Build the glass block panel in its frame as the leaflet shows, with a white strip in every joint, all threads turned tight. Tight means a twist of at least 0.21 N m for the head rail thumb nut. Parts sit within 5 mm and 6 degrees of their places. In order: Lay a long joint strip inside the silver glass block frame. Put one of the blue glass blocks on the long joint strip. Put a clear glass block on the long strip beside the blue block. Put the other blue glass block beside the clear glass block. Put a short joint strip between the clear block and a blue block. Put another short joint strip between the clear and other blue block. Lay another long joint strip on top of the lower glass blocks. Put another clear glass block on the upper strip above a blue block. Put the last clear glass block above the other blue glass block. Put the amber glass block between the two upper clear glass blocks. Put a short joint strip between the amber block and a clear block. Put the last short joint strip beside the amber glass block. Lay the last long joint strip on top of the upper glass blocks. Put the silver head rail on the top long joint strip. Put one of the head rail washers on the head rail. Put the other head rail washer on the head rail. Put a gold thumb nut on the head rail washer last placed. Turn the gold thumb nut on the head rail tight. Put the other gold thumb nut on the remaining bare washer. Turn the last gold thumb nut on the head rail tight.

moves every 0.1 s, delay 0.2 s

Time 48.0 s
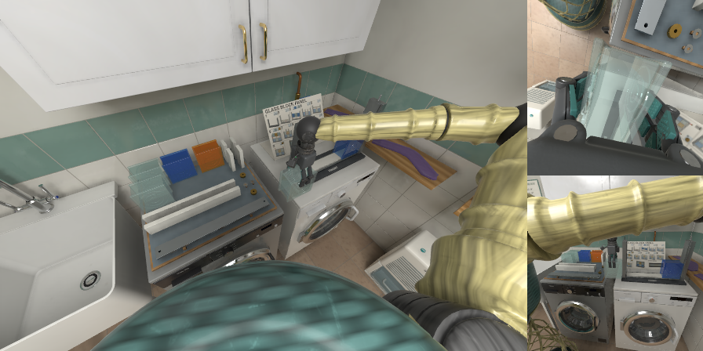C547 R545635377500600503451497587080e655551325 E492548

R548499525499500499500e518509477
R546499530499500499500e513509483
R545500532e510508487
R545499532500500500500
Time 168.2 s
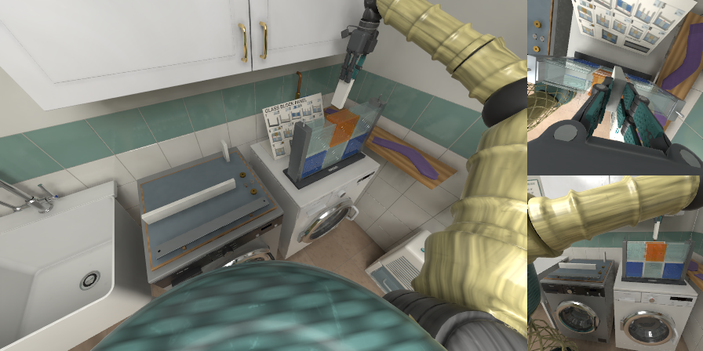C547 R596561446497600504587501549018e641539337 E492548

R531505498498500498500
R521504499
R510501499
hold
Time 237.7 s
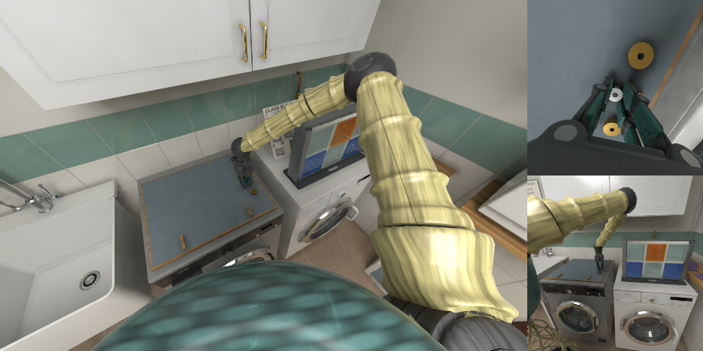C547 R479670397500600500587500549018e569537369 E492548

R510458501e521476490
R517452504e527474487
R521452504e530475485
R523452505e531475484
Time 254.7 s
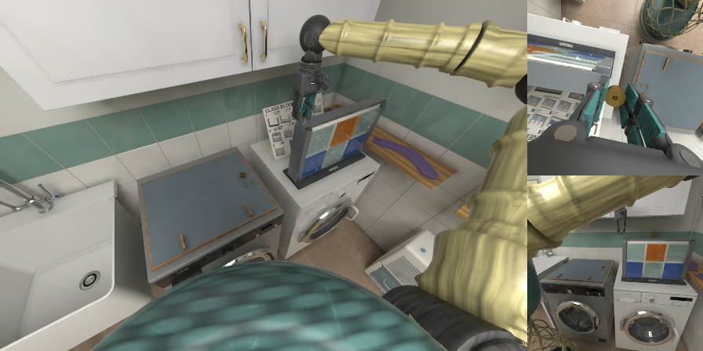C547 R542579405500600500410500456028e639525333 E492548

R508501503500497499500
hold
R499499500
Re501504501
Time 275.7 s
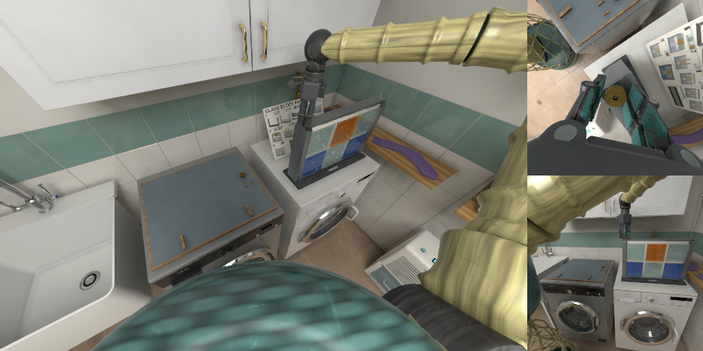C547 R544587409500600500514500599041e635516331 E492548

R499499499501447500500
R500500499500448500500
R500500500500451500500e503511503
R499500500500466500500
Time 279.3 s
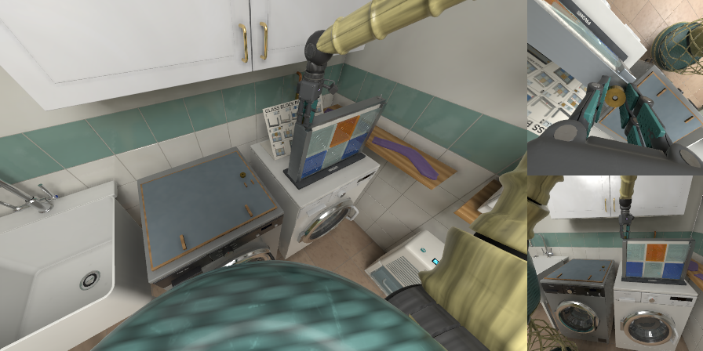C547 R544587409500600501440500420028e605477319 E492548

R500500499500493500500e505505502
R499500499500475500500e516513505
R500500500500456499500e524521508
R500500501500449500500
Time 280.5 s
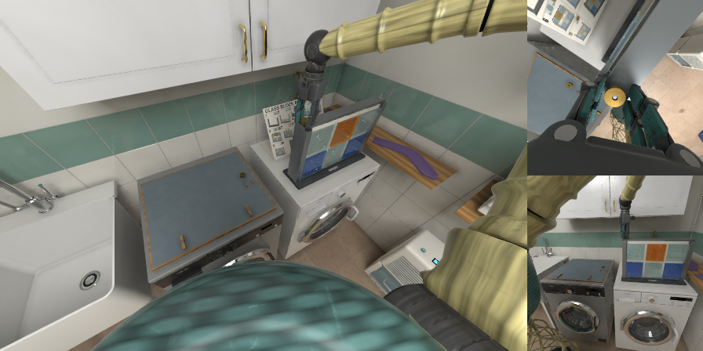C547 R544587408500600500585500448040e626499326 E492548

R499500500500447500500e511519506
R499500500500448500500
R500500500501447500500e509517505
R499500499501447500500
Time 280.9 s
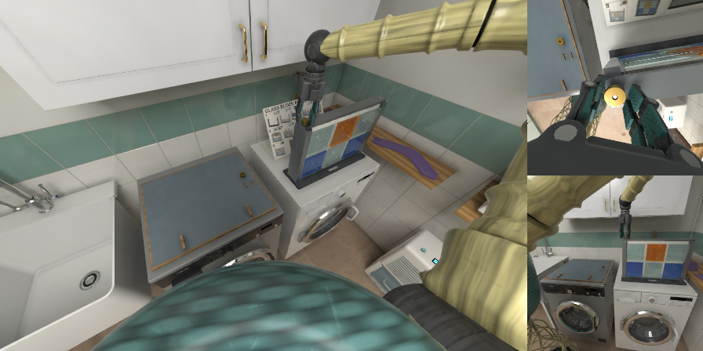C547 R544587409500600500597500525040e631507328 E492548

R499500499500448500500e507516505
R499500500500447500500
R500500500500447500500e506516504
R500500500500447500500
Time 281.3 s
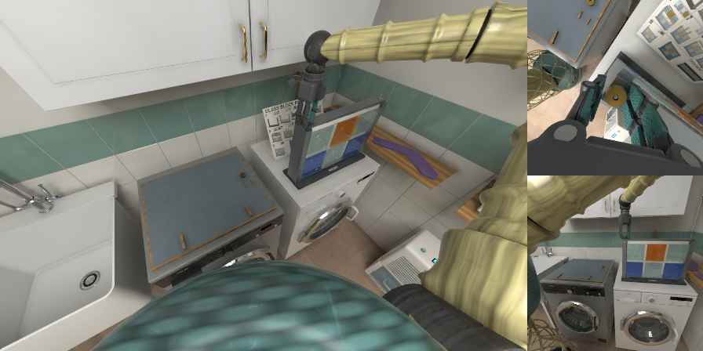C547 R544587408500600500549500587040e634514330 E492548

R500500500500448500500e505514504
R499499500500447500500
R499500499500447500500e504512504
R499500499501447500500
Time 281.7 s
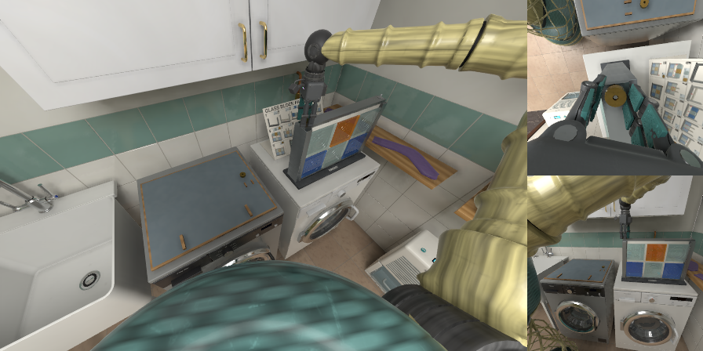C547 R544587409500600500472500596040e636519332 E492548

R499501499501448500500e504512503
R499500500500449500500
R500500500500449500500e502511503
R500499500500449500500
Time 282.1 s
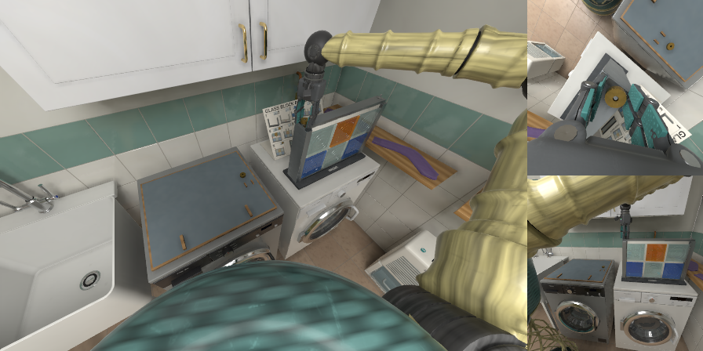C547 R544587408500600501417499555040e638523333 E492548

R500499499500451500500e502510503
R499499499500464500500
R499501500500481500480
R499500500500491500500
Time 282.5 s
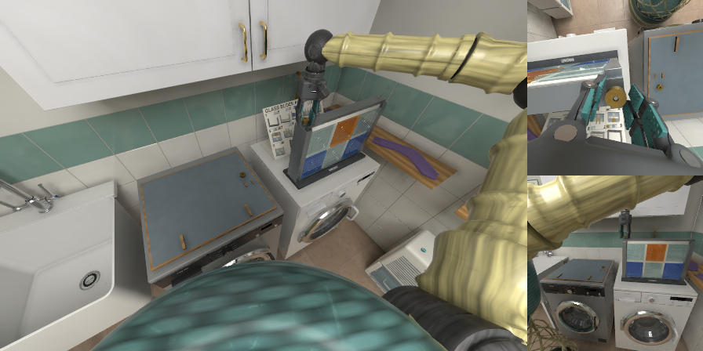C547 R544587409500600500403500476040e639528334 E492548

hold
R500499499500516500500
R500499499500538500500e499496499
R499499499500549500500
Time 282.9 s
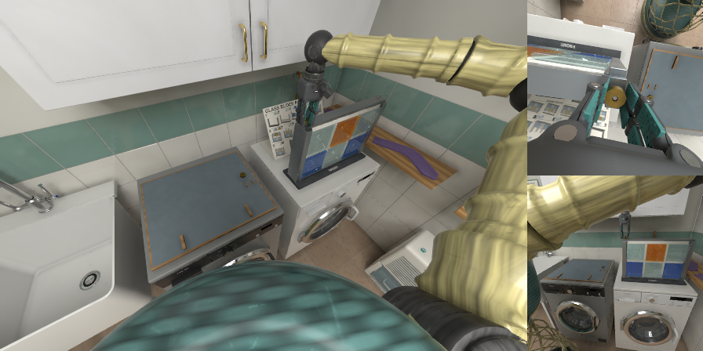C547 R544587409500600500406500467028e639527334 E492548

R500499499500552500500
R500499499500551500500e497491498
R500499499500551500500
R500499500500551500500e496489498
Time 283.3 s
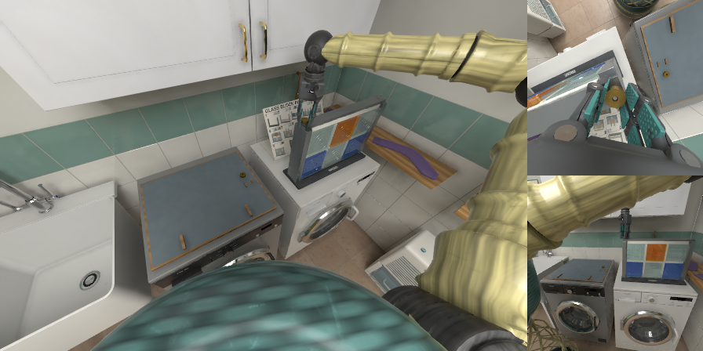C547 R544587409500600500407499538028e638524333 E492548

R500499500500552500500
R500499499500552500500e496489497
R500499499499551500500
R500499499499551500500e496489497
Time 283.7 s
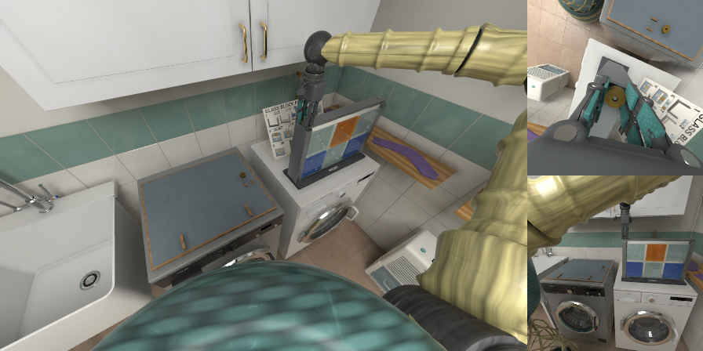C547 R544588409500600501460499592028e637519332 E492548

R500499499500552500500
R500499499500551500500e495487496
R500499499499551500500
R500499499499552500500e494486496
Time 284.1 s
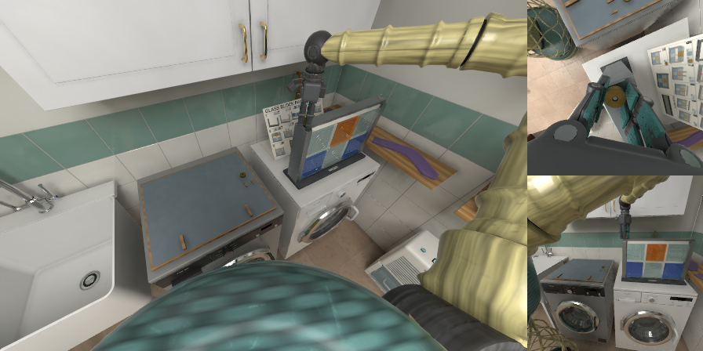C547 R544587409500600501536499593028e634514330 E492548

R500499499499551500500
R500499499499551500500e493485496
R500499499499551500500
R500499499499551500500e491484495
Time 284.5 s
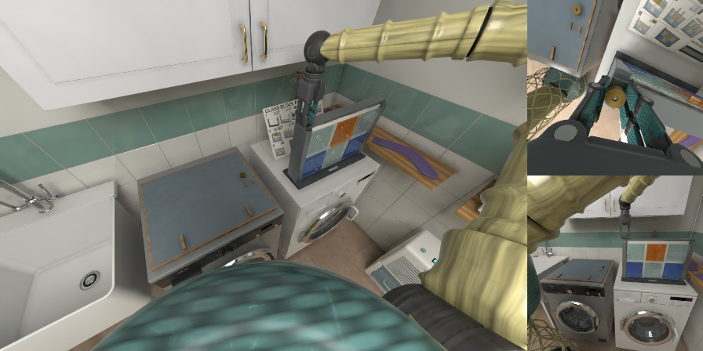C547 R544588409500600501591500541028e631507328 E492548

R500499499500552500500
R500499499500551500500e490483494
R500499499500551501500
R500499499500544501500e490484495
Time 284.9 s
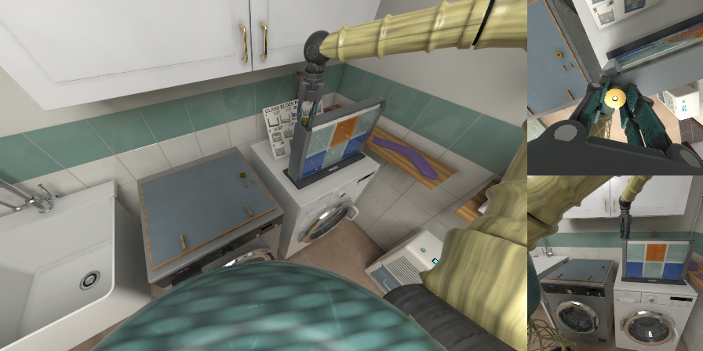C547 R544587409500600501597500475028e628501327 E492548

R500499499500534500500
R500499499500529500500e493490496
R500499499500528500500
R500499499500527500500
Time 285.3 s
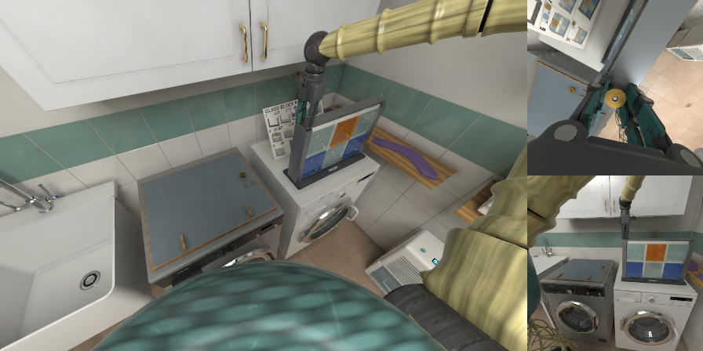C547 R544588409500600500558500418028e622493325 E492548

R500499499500527500500e491489496
R499499499500518500500
R499499499500507500500
hold
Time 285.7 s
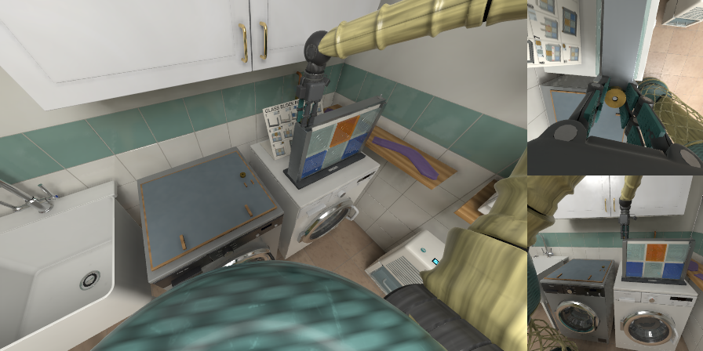C547 R544587409500600500522500403028e619489323 E492548

R499499499500501500490
R499499499500502500500
R499499499500508500500
R499499499500515500500
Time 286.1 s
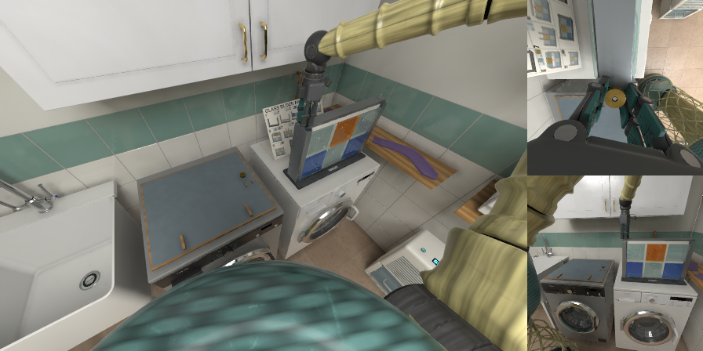C547 R544587409500600500519500402028e618489323 E492548

R500499499500513500500
hold
R500499499
R500499499500502500500
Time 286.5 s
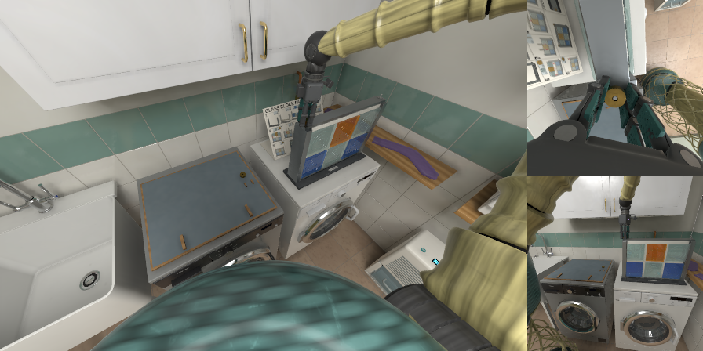C547 R544587409500600500505500400028e617487322 E492548

hold
R500499499500501500514
hold
hold
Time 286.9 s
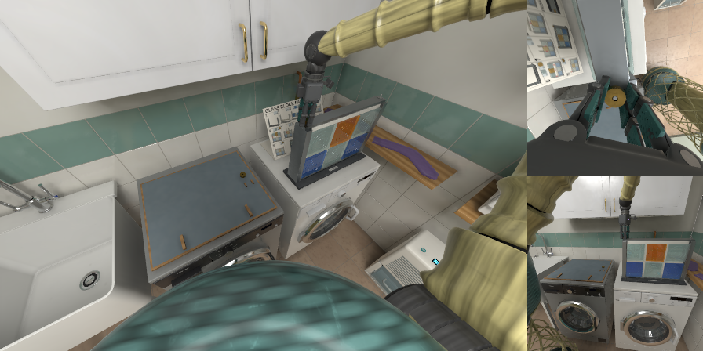C547 R544587409500600500504500400029e616486322 E492548

hold
hold
R499499500
hold
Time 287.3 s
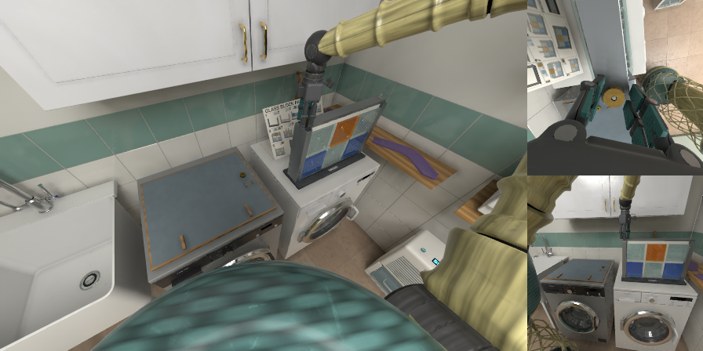C547 R544587408500600500504500400042e616486322 E492548

R499492500e502500499
R499485500e502498497
R496481498500497500500e500496496
R491480497500494500500e498496497
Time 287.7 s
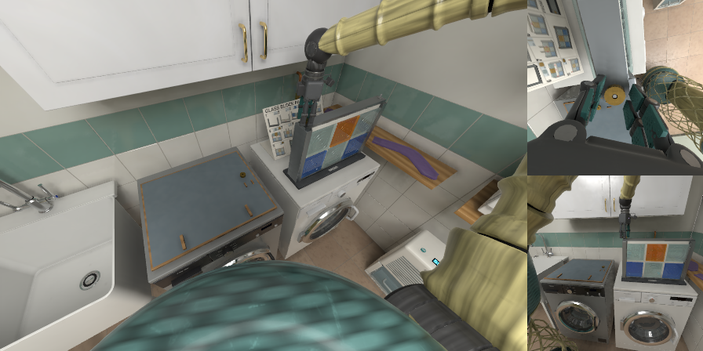C547 R544585409500600500504500400042e617486322 E492548

R484486496499490500500e495498502
R479495495499485500500e493501507
R475505495499483500500e491504511
R473513495500482500500e490507514
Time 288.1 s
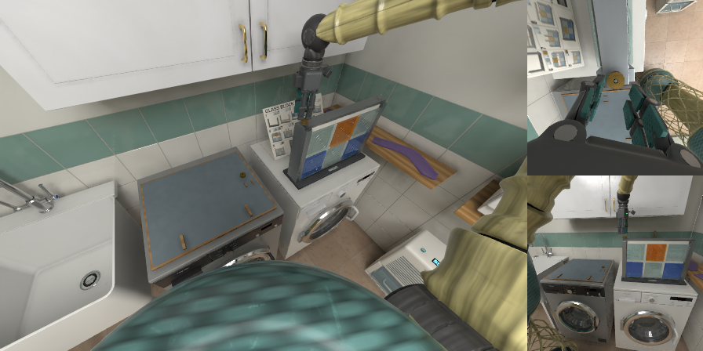C547 R538579407500600500519500402042e615485322 E492548

R473520495501481500500e489509516
R473524496501481500500e488510517
R474528497501482500500e487512519
R475530499501482501500e487514520
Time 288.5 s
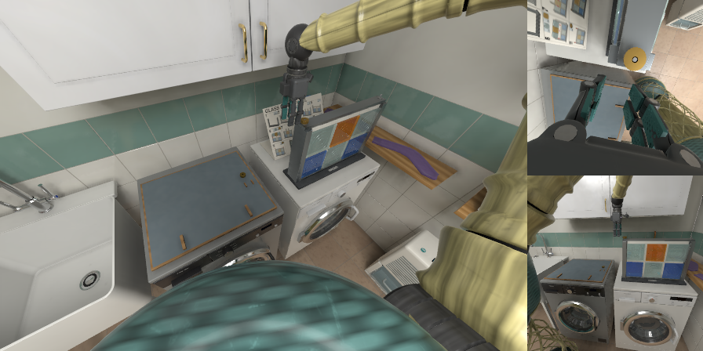C547 R528585405500600500542500409042e611487327 E492548

R476532500501482501500e488515521
R477533500501482501500e487517521
R476535500501482501500e485517521
R475536500501481500500e484519521
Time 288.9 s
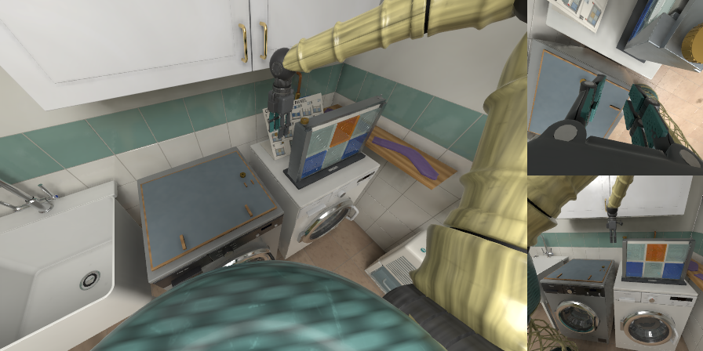C547 R515601405500600501568501427042e604495338 E492548

R475536501501481500500e483520522
R476536501501482500500e482520521
R476535502501482500500e481521521
R476535503500482500500
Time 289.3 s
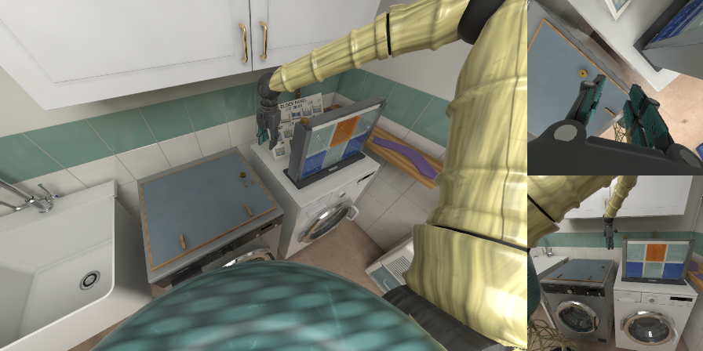C547 R505616406500600502586501449042e596503348 E492548

R475536503500482500500
R474538503500482500500e477526520
R474538504500481500500e477530520
R475537504500482500500e476529519
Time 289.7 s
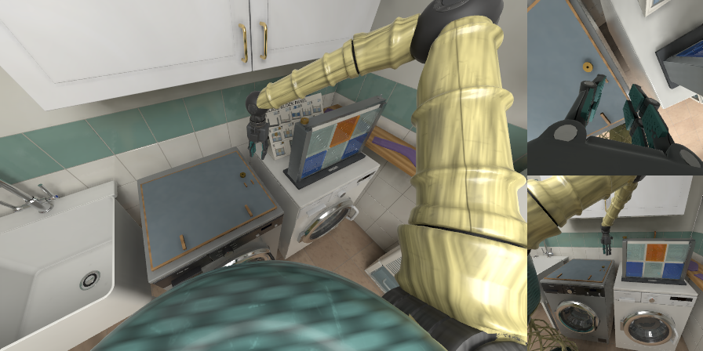C547 R494633408500600501597501475042e586514358 E492548

R476535504500482500500e477528517
R476533503500482500500e478528515
R477532503500483500500
R479530504500486500500
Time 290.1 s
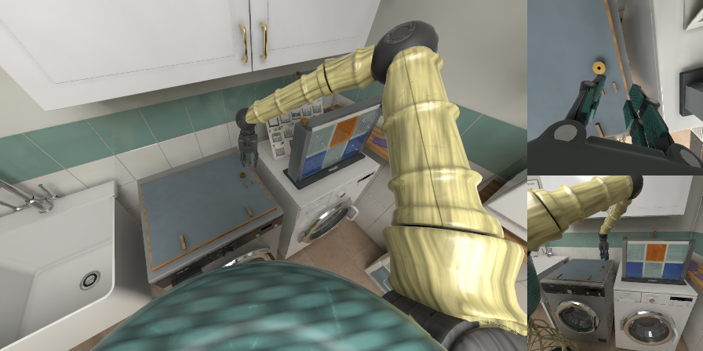C547 R483649409500600500600500502042e575527365 E492548

R482525503500490500500
R487518502500494500500e488517506
R493510500500497500500
hold
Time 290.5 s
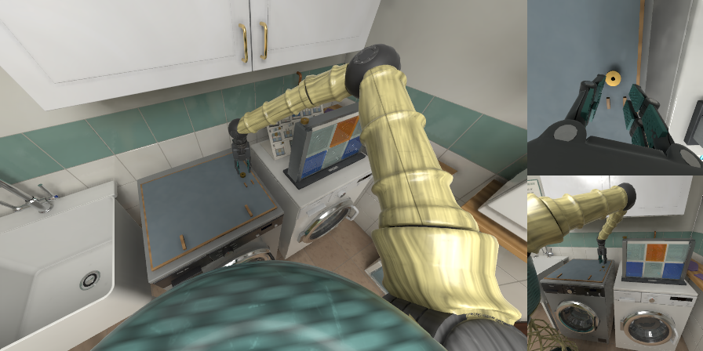C547 R475659411500600499598500519042e567536369 E492548

hold
hold
R499506504
R499513507501499501500
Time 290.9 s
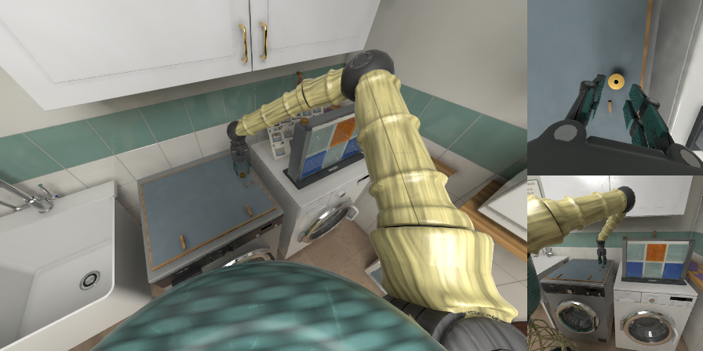C547 R475660411500600500598500519042e567537370 E492548

R499519506
R499521503
R499519500e495515504
R499514500
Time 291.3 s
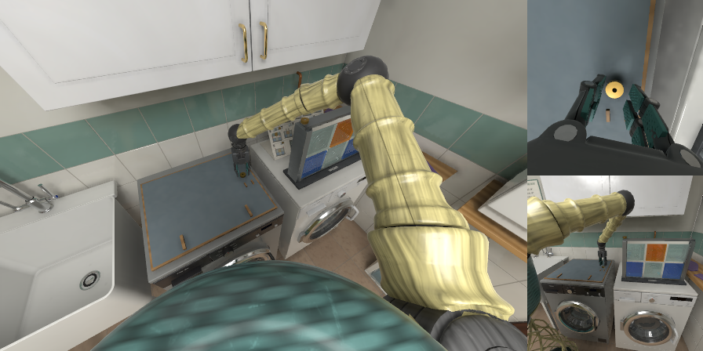C547 R474668413499600500598500520042e564542371 E492548

R500507500500500500500
hold
hold
R499499500500500500478
